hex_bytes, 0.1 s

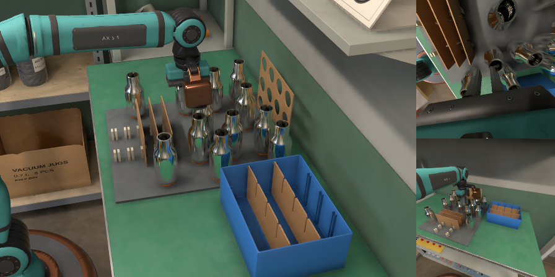R -53 733 1164, 1 100 -1, 97 -1 23, 20. Base. Camera 937, 0 59 81, 100 0 0

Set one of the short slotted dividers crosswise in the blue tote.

91977D834800800800D1D800800800
